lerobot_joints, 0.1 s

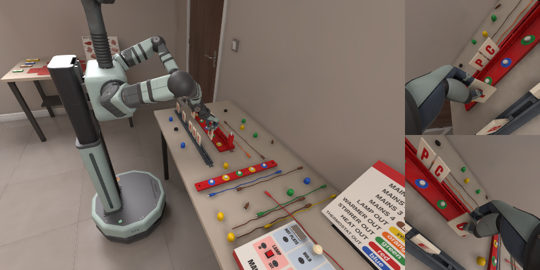R joints 125 41 42 118 45 23 -22, 517 -213 124, 2 0 -100, 100 0 2, 1, tips 13 32 104, 20 46 106, 5 46 105, -8 34 50. L joints 117 8 53 107 56 22 7, 515 41 111, 3 0 -100, -100 0 -3, 1, tips 13 -30 104, 20 -44 105, 5 -44 105, -9 -34 49. Torso joints 688. Base. Camera 93 -955 714, 36 72 -60, 91 -40 7
{"right_j1.pos": 124.9, "right_j2.pos": 40.6, "right_j3.pos": 42.0, "right_j4.pos": 117.6, "right_j5.pos": 44.5, "right_j6.pos": 23.4, "right_j7.pos": -21.6, "right_grip.pos": 2, "right_thumb_x.pos": 12.9, "right_thumb_y.pos": 32.1, "right_thumb_z.pos": 104.2, "right_index_x.pos": 19.9, "right_index_y.pos": 46.1, "right_index_z.pos": 105.5, "right_middle_x.pos": 5.4, "right_middle_y.pos": 45.9, "right_middle_z.pos": 105.2, "right_ring_x.pos": -8.3, "right_ring_y.pos": 33.8, "right_ring_z.pos": 49.5, "left_j1.pos": 117.0, "left_j2.pos": 7.9, "left_j3.pos": 53.1, "left_j4.pos": 107.4, "left_j5.pos": 55.9, "left_j6.pos": 22.1, "left_j7.pos": 6.8, "left_grip.pos": 1, "left_thumb_x.pos": 13.2, "left_thumb_y.pos": -30.3, "left_thumb_z.pos": 104.2, "left_index_x.pos": 19.9, "left_index_y.pos": -44.3, "left_index_z.pos": 105.4, "left_middle_x.pos": 5.2, "left_middle_y.pos": -43.9, "left_middle_z.pos": 104.9, "left_ring_x.pos": -8.7, "left_ring_y.pos": -33.9, "left_ring_z.pos": 49.3, "t1.pos": 688.0, "forward.pos": 0.0, "left.pos": 0.0, "turn_left.pos": 0.0}

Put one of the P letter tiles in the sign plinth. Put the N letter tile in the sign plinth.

{"right_j1.pos": 121.8, "right_j2.pos": 31.7, "right_j3.pos": 45.0, "right_j4.pos": 109.3, "right_j5.pos": 44.5, "right_j6.pos": 21.1, "right_j7.pos": -18.3, "right_grip.pos": 0, "right_thumb_x.pos": 14.6, "right_thumb_y.pos": 46.1, "right_thumb_z.pos": 98.9, "right_index_x.pos": 18.4, "right_index_y.pos": 39.3, "right_index_z.pos": 103.1, "right_middle_x.pos": 4.8, "right_middle_y.pos": 39.1, "right_middle_z.pos": 102.1, "right_ring_x.pos": -8.3, "right_ring_y.pos": 33.7, "right_ring_z.pos": 48.5, "left_j1.pos": 117.4, "left_j2.pos": 12.9, "left_j3.pos": 50.2, "left_j4.pos": 102.8, "left_j5.pos": 50.2, "left_j6.pos": 20.5, "left_j7.pos": -2.8, "left_grip.pos": 0, "left_thumb_x.pos": 14.8, "left_thumb_y.pos": -43.6, "left_thumb_z.pos": 99.3, "left_index_x.pos": 18.4, "left_index_y.pos": -37.2, "left_index_z.pos": 102.4, "left_middle_x.pos": 4.5, "left_middle_y.pos": -37.0, "left_middle_z.pos": 101.0, "left_ring_x.pos": -8.7, "left_ring_y.pos": -34.7, "left_ring_z.pos": 48.3, "t1.pos": 688.0, "forward.pos": -0.2, "left.pos": 0.0, "turn_left.pos": 0.0}
